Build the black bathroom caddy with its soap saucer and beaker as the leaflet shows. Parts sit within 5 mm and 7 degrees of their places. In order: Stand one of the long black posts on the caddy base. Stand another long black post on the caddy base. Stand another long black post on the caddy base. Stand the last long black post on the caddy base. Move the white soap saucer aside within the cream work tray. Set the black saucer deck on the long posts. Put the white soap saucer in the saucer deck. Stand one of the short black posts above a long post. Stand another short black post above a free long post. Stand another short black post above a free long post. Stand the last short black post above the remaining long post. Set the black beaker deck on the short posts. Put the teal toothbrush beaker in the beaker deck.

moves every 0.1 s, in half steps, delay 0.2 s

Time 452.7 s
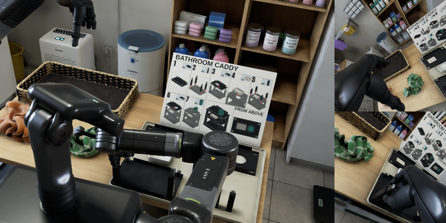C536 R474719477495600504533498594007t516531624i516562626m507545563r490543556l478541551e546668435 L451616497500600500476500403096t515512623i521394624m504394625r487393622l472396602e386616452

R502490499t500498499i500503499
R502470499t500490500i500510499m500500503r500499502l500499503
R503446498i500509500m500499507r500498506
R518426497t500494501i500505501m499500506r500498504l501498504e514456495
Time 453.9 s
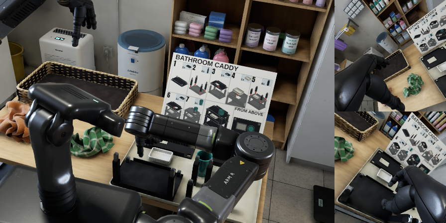C536 R499703477497600503532498595021t515521624i516572626m507543574r490539564l479539559e567659423 L451616497500600500476500403096t515512623i521394624m504394625r487393622l472396602e386616452

R614502498499498498500
R614502498499498498500
R614500498e544502426
R611500500498500497500e537496431
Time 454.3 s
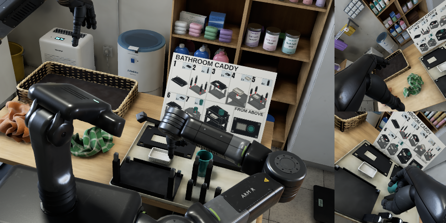C536 R526704477498600501531499595021t515521624i516572626m507543574r490540566l479539559e584661403 L451616497500600500476500403096t515512623i521394624m504394625r487393622l472396602e386616452

R603502499
R577512499
R543524497
R517518499
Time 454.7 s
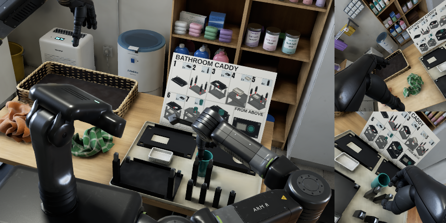C536 R548705477499600500531500595021t515521624i516572626m507543574r490540566l479539559e590661390 L451616497500600500476500403096t515512623i521394624m504394625r487393622l472396602e386616452

hold
R497498500
hold
hold
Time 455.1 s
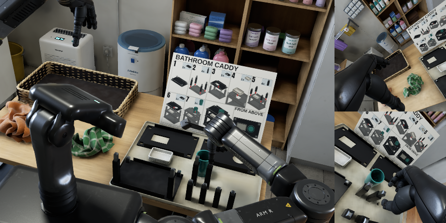C536 R552708477500600500531500595021t515521624i516572626m507543574r490540566l479539559e591662389 L451616497500600500476500403096t515512623i521394624m504394625r487393622l472396602e386616452

hold
hold
R494498499
hold
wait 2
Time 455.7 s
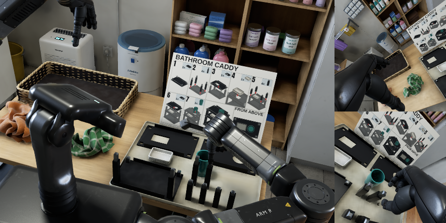C536 R551708477500600500531500595021t515521624i516572626m507543574r490540566l479539559e591662389 L451616497500600500476500403096t515512623i521394624m504394625r487393622l472396602e386616452

R499514498502498499500
R497532500500496497500
R496544498
R497546500
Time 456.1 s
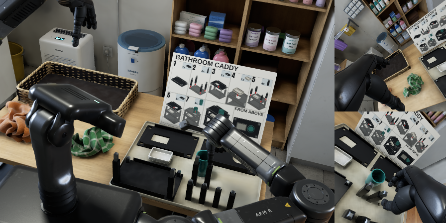C536 R551712477500600500530500596021t515521624i516572626m507543574r490540566l479539559e591664389 L451616497500600500476500403096t515512623i521394624m504394625r487393622l472396602e386616452

R499544498
R499536498
R498522497
R499506498
